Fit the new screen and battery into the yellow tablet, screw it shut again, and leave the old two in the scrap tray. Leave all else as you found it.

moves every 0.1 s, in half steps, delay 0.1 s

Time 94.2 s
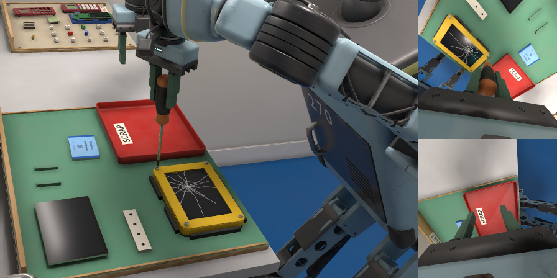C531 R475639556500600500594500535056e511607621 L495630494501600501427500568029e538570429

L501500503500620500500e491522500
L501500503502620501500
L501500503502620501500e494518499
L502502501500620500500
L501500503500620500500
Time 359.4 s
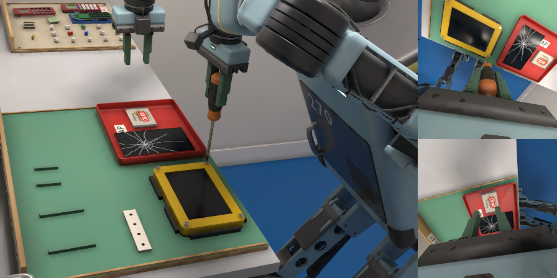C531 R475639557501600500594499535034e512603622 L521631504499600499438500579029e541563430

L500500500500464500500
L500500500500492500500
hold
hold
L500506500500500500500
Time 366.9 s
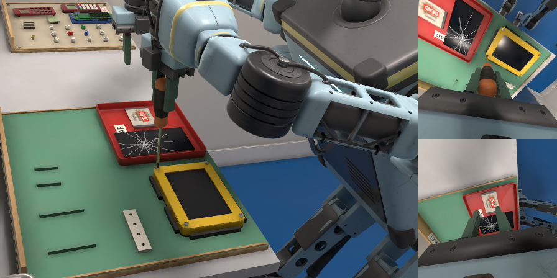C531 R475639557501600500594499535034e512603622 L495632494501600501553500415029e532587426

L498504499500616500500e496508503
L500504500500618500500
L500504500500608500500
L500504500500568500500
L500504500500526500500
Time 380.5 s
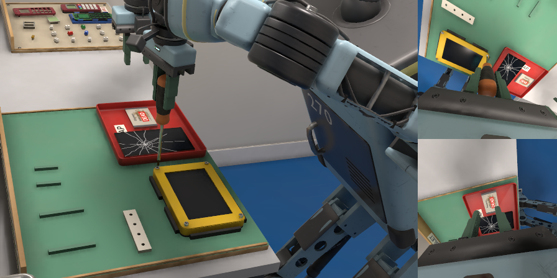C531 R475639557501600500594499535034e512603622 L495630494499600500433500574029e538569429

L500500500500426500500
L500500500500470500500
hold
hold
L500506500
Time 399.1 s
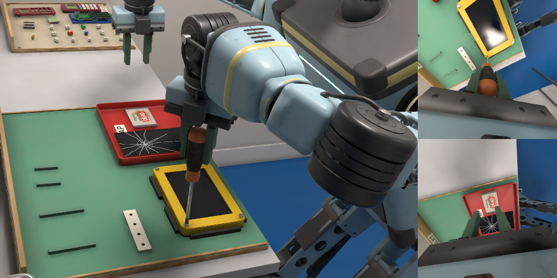C531 R475639557501600500594499535034e512603622 L512632451500600502589501455029e554582386

L501500498500610500500
L501500498500610500500e495514502
L500502500498610499500
L500500500498610499500e493510505
L500500500500602500500
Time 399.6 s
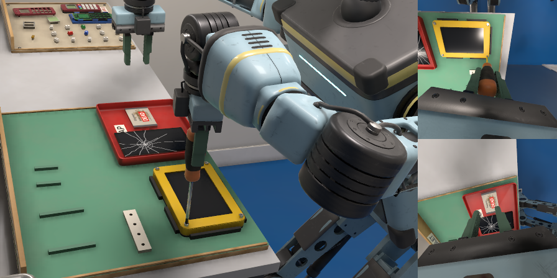C531 R475639557501600500594499535034e512603622 L512632451501600500506500400029e553587386

L501500498500564500500
L500500500500524500500
hold
hold
L500492500
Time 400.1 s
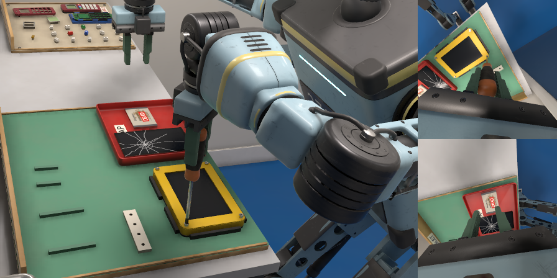C531 R475639557501600500594499535034e512603622 L512632451501600499458500409029e552589386

L500486500500492500500
L500488500500454500500
L500494500498412499500e505484498
L501498498498394499500
L502500501500390500500e507480499
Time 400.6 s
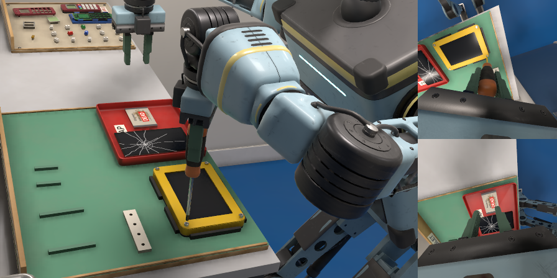C531 R475639557501600500594499535034e512603622 L512630451501600499490500400029e552587387

L500500500500390500500
L500498500500390500500e510476499
L500498500500390500500
L502500501498388499500
L502500501498388499500e505480503
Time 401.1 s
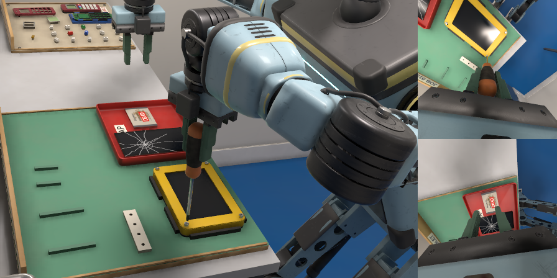C531 R475639557501600500594499535034e512603622 L512630451501600501580500440029e554581386

L499500502500390500500
L500498500500390500500e508478502
L500500500501388498500
L498498499500390500500e510474503
L497500501498390499500
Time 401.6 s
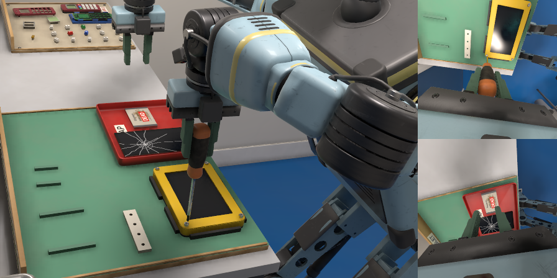C531 R475639557501600500594499535034e512603622 L512630451500600501592500539029e556576387

L499498502498388499500e507472508
L500498500500390500500
L500498500500390500500e509472509
L498500499500388500500
L498500499500388500500e508472511
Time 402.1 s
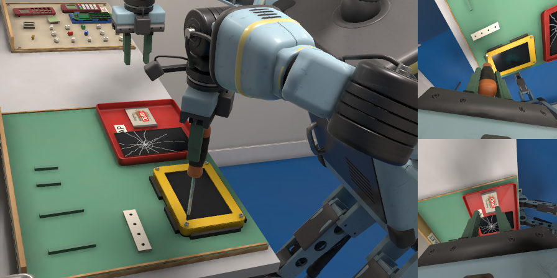C531 R475639557501600500594499535034e512603622 L512630451499600500514500599029e558569389

L500500500500390500500
L500498500500390500500e508470514
L500498500501396498500
L498498499500434500500
hold
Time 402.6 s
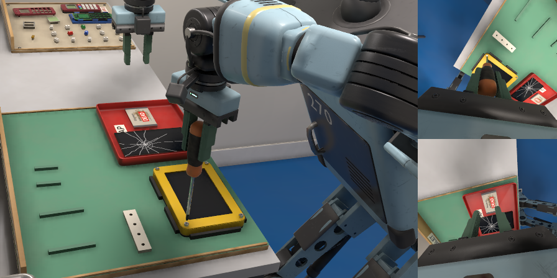C531 R475639557501600500594499535034e512603622 L511630451499600499423500564029e560562392

hold
L501500498500500500500
hold
L500500500500492500500
L500502500499458497500e496506500
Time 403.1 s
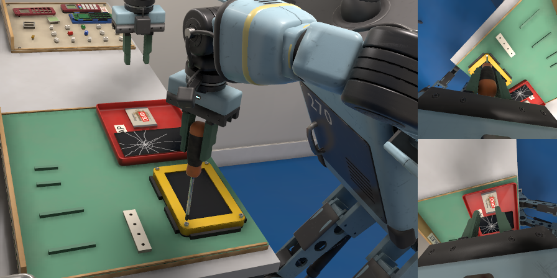C531 R475639557501600500594499535034e512603622 L511630451499600499417499556029e560561392

L501502498499428497500
L498502499500446500500
L500500500
hold
L500500500500500500500
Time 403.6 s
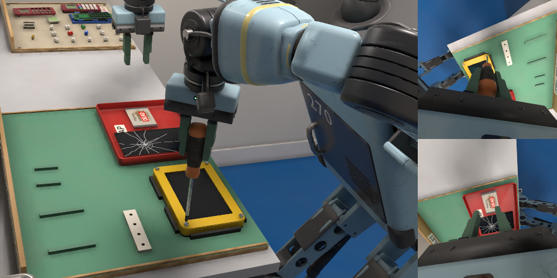C531 R475639557501600500594499535034e512603622 L511630451500600499402500521029e560561393

hold
L500508500
L502516501500508500500
L502512501500550500500
L500504500500594500500e493524487
L500506500500616500500
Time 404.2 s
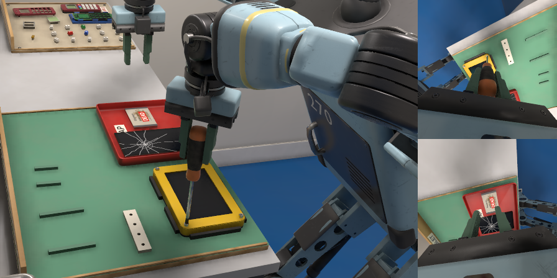C531 R475639557501600500594499535034e512603622 L511632451499600499407500536029e559563392

L500506500500620500500
L503506499500620500500e493530487
L503506499500622500500
L503506499501622498500e494528490
L501506498501622498500
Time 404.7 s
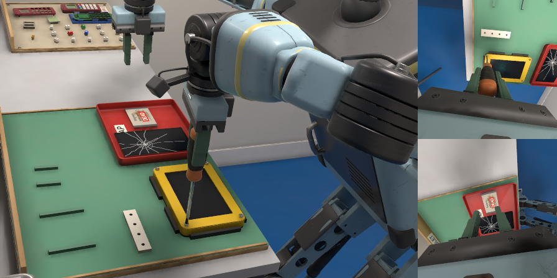C531 R475639557501600500594499535034e512603622 L512632451498600500478500597029e558571388

L503506499501622498500e491526495
L503506499500622500500
L503506499500622500500
L503506499499620497500e490528497
L503506499499622497500
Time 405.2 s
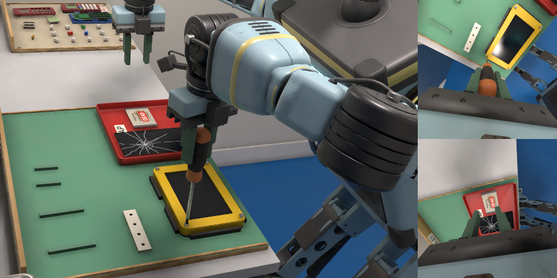C531 R475639557501600500594499535034e512603622 L512632451498600502585501553029e556578386

L503506499500622500500e491524500
L503506499501622498500
L501506498499622497500e494518499
L501506498499622497500
L501506498500622500500
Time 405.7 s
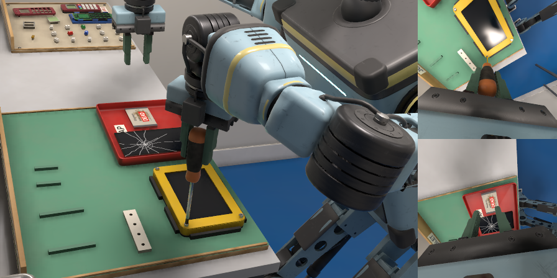C531 R475639557501600500594499535034e512603622 L512632451500600501584501447029e554584386

L501506498500620500500e492520502
L501506498500620500500
L500506500498620499500e492516502
L500506500498614499500
L500506500499574497500
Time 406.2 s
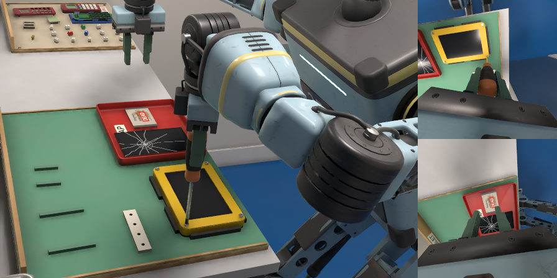C531 R475639557501600500594499535034e512603622 L512632451500600500500500400029e552589386

L501506498501528498500
hold
hold
L500498500
L500490500499492497500
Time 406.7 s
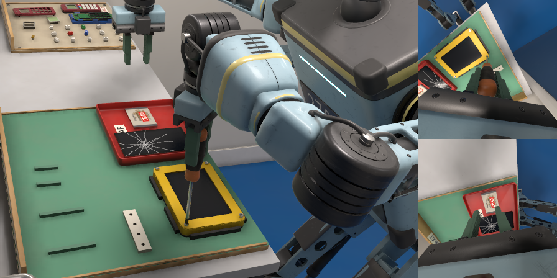C531 R475639557501600500594499535034e512603622 L512632451500600500458500409029e552590386

L501490498498450499500e502482501
Re500496500 L503494499500406500500e507476499
L502498501500386500500
L500500500498382499500
L500498500498380499500e507478499
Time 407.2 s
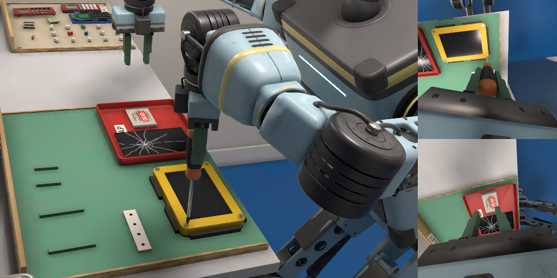C531 R475639557501600500594499535034e512602622 L512631451501600500515500401029e553587386

L500500500500380500500
L500500500500382500500e510476499
L500500500498380499500
L499498502498380499500
L499500502500380500500e509478500
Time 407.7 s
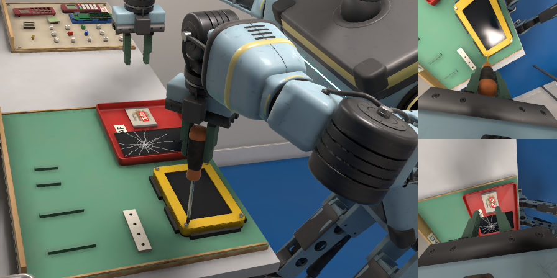C531 R475639557501600500594499535034e512602622 L512631451501600501595500470029e555581386

L500500500500380500500
L500498500500380500500e509472505
L500498500498380499500
L500498500498380499500
L497500501500380500500e506472510
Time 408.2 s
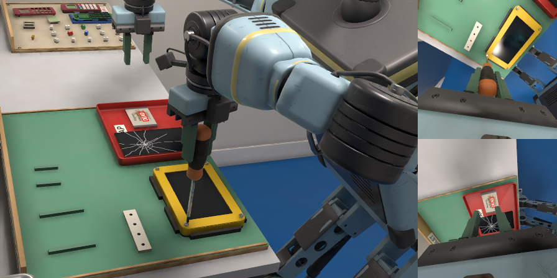C531 R475639557501600500594499535034e512602622 L512630451499600501568500573029e557575387

L498500499500378500500
L500498500500380500500
L500500500500380500500e508472511
L498500499500380500500
L498498499501380498500e508468515
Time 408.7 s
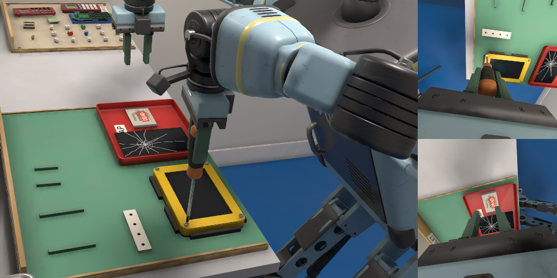C531 R475639557501600500594499535034e512602622 L512631451498600500475500597029e559567389

L498498499501380498500
L500498500498390499500e508468518
L501500498498430499500
L500500500500474500500
L500500500
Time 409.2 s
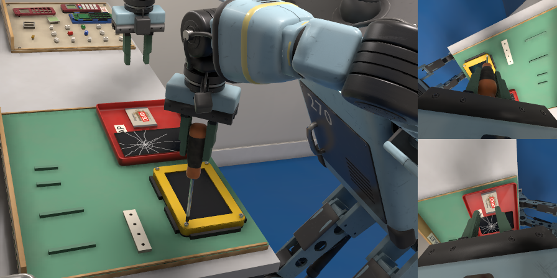C531 R475639557501600500594499535034e512602622 L511630451500600498403500523029e560560393

hold
L500500500
L500508500
L500514500500508500500
L502512501500548500500
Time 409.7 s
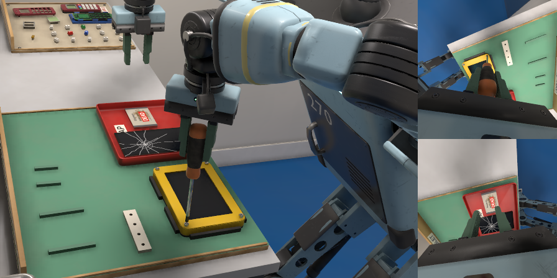C531 R475639557501600500594499535034e512602622 L511631451500600499402500521029e560560393

L502506501499594502500e493524487
L500504500500616500500
L500504500501620498500e492530485
L500504500501622498500
L502504501502622501500
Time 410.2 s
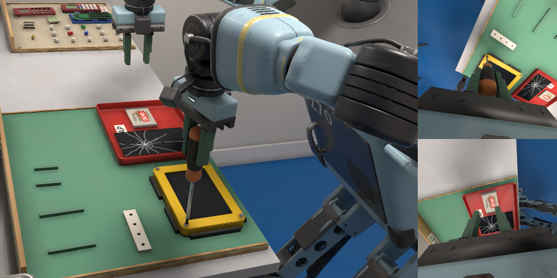C531 R475639557501600500594499535034e512602622 L511632451499600499447500585029e558566390

L503504499502620501500e493532487
L503504499501622498500
L502504501501622498500e493526492
L503504499500622500500
L503504499500622500500e494524494
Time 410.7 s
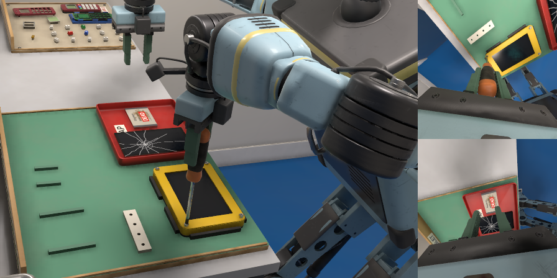C531 R475639557501600500594499535034e513602622 L512632451498600501553500585029e557574387

L503506499501622498500
L501506498501622498500
L501506498501620498500e492524498
L501506498500622500500
L503506499500622500500e493518501
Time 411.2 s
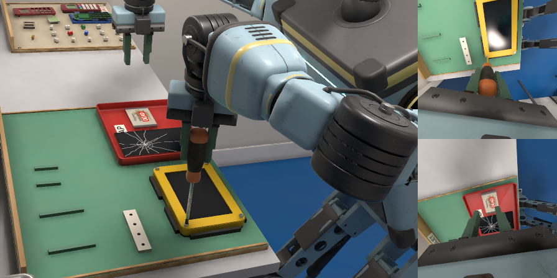C531 R475639557501600500594499535034e512602622 L512632451500600502599500488029e555581386

L501506498500620500500
L501506498500620500500
L501506498500622500500e492520502
L500506500500622500500
L498506499498620499500
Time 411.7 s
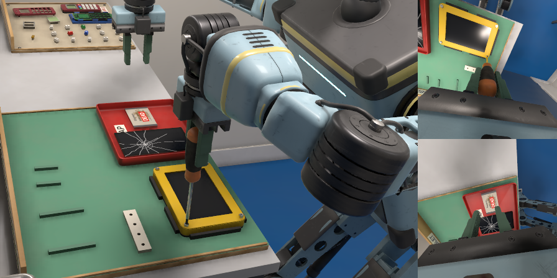C531 R475639557501600500594499535034e512602622 L512632451501600501532501405029e553586386

L498504499500614500500e494514503
L499498497501572498500
L501490498500518500500
L501488498500456500500
L502492501498406499500
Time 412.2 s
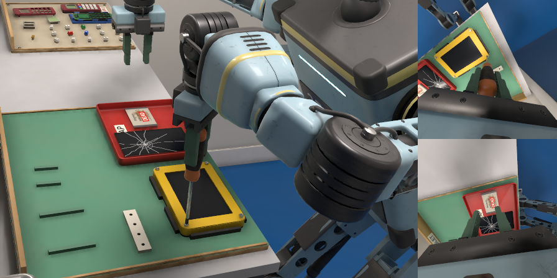C531 R475639557501600500594499535034e512602622 L512631451501600499460500408029e552588386

L500498500498384499500e504482502
L500500500500382500500
L500500500500380500500e511476497
L502500501498382499500
L502498501498380499500
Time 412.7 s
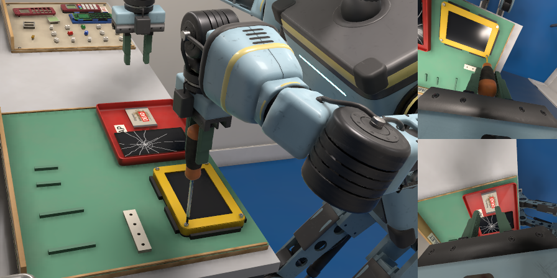C531 R475639557501600500594499535034e512602622 L512631451501600501556500417029e554584386

L499498502500380500500e509476500
L500500500500380500500
L500500500500380500500
L500500500498380499500e507476504
L498498499499380497500
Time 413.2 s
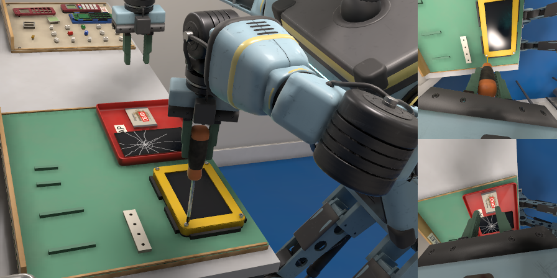C531 R475639557501600500594499535034e512602622 L512631451500600501599500514029e556578386

L497498501500380500500e508472507
L499500502500380500500
L500500500500380500500e509470509
L500500500500380500500
L498498499498380499500e507470513
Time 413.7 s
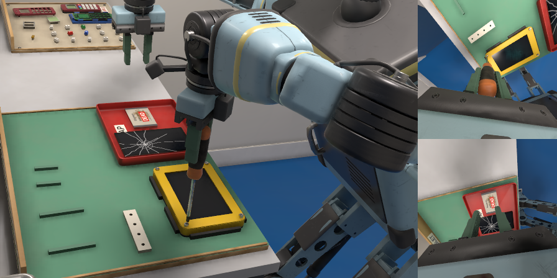C531 R475639557501600500594499535034e512602622 L512631451499600501530500595029e558571388

L498498499499380497500
L500500500500380500500e508468514
L500500500500380500500
L500498500500380500500e508468518
L499500497500390500500
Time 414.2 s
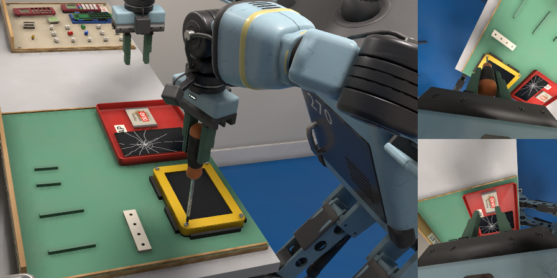C531 R475639557501600500594499535034e512602622 L512631451499600499427500568029e560563392

L499498497500430500500
hold
hold
L500500500498500499500
hold
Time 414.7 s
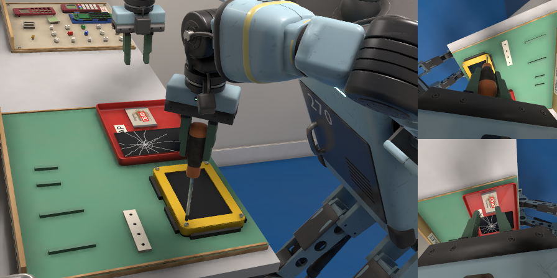C531 R475639557501600500594499535034e512602622 L511631451499600499402500521029e561559394

L500500500500500500500
L500502500
L500508500
L500514500500508500500e493518492
L502510501500550500500e489534483
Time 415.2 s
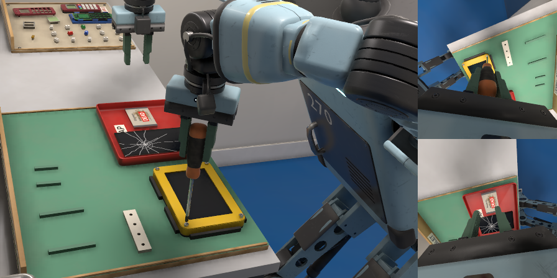C531 R475639557501600500594499535034e512602622 L511631451500600499402500521029e560560394

L502504501500594500500e490536481
L500502500502614501500
L500502500502620501500
L502502501500620500500e492528489
L502502501500622500500
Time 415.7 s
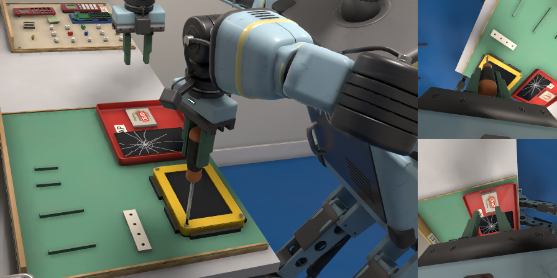C531 R475639557501600500594499535034e512602622 L511633451498600499438499578029e558569389

L502502501501620498500e493526492
L502502501501620498500
L503502499500620500500e494524494
L503502499500620500500
L503502499501618498500
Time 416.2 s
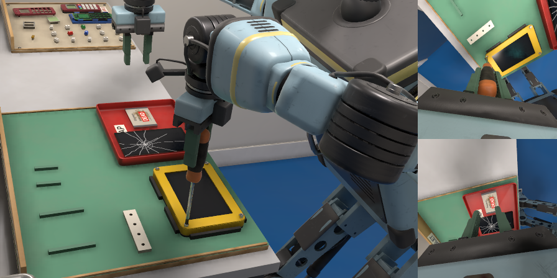C531 R475639557501600500594499535034e513602622 L512633451498600501554500584029e557576387

L503502499499620497500e492522498
L503502499498622499500
L503502499498618499500e496510500
L501502498498614499500e496502503
L501502498498608499500
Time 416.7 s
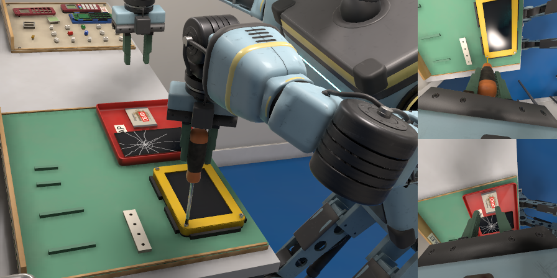C531 R475639557501600500594499535034e512602622 L512633451499600502599501488029e555581386

L501502498498608499500
L501502498498614499500e493518501
L501502498500620500500
L501502498500622500500e494512503
L499502497498620499500
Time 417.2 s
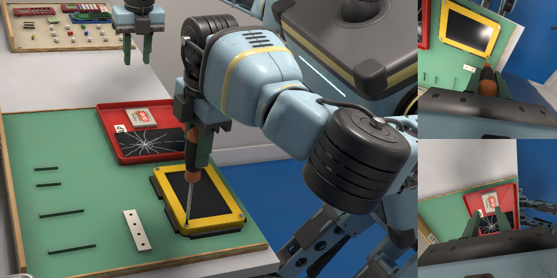C531 R475639557501600500594499535034e512602622 L512633451501600501549501413029e553586386

L498502499498620499500
L500496500500584500500
L500488500500536500500
L501486498500472500500e503480504
L500492500498416499500e507474499
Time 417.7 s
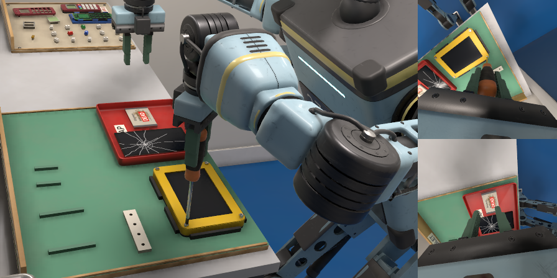C531 R475639556501600500594499535034e512603622 L512632451501600500458500409029e552589386

L500498500498388499500e508478498
L500500500500382500500
L500498500500382500500
L502498501498380499500e508482498
L502500501498380499500
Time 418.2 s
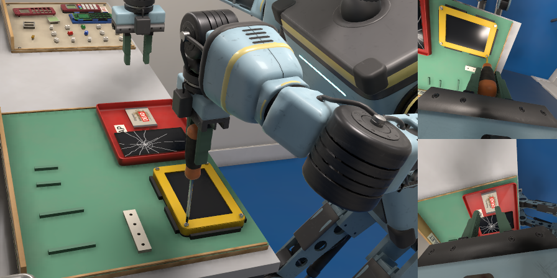C531 R475639557501600500594499535034e512602622 L512631451501600501550500413029e554584386

L499500502498380499500e508474502
L499500502500384500500e506482501
L500498500500392500500
L500500500498392499500
L500498500498386499500
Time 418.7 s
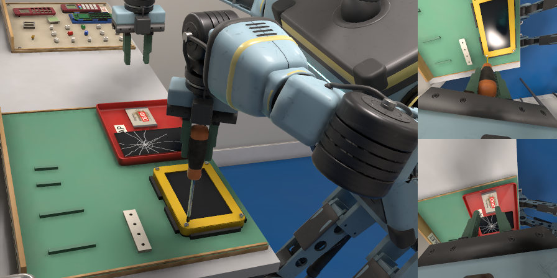C531 R475639557501600500594499535034e512602622 L512631451500600502600500494029e555579386

L499500502500382500500e508478502
L498500499500380500500
L498498499498378499500e507470508
L499498502500380500500
L499498502500382500500e509470509
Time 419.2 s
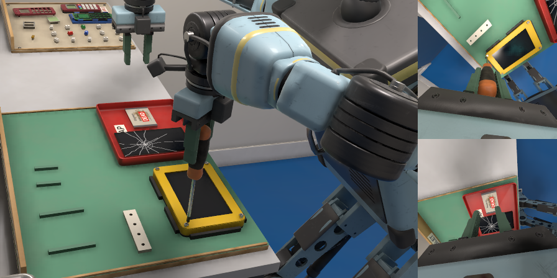C531 R475639557501600500594499535034e512602622 L512631451499600500542500591029e557573387

L501500498501380498500
L499500497500380500500e508472511
L498500499498380499500
L500498500498380499500e508468515
L500498500500380500500e511464517
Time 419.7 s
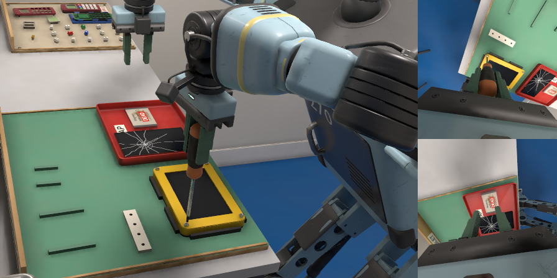C531 R475639557501600500594499535034e512602622 L511631451499600499437500578029e559566390

L498498499500404500500
L498500499500450500500
L500500500500484500500
hold
hold
